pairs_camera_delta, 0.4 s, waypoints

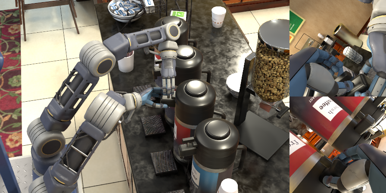R 82 22 1794, 96 29 5, 17 -69 70, 28, tips 13 20 104, 18 60 105, 4 61 105, -10 61 102. L 81 -27 1745, 2 86 50, -1 -50 86, 32, tips 13 -17 104, 18 -62 105, 3 -62 105, -10 -62 102. Camera 1614, -2 -72 -70

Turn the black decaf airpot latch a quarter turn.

R: position x=-2 y=+0 z=+1 grip=-15 thumb thumb_x=+4 thumb_y=+35 thumb_z=-16 index index_x=-1 index_y=-22 index_z=-7 middle middle_x=+0 middle_y=-12 middle_z=-4 ring ring_x=+0 ring_y=-6 ring_z=-2 | L: position x=+0 y=+4 z=+4 rotation rx=+0.0 ry=-0.3 rz=-0.4 grip=-7 thumb thumb_x=+0 thumb_y=-2 thumb_z=+0 index index_x=+0 index_y=+3 index_z=+0 middle middle_x=+0 middle_y=+2 middle_z=+0 ring ring_x=+0 ring_y=+2 ring_z=+0
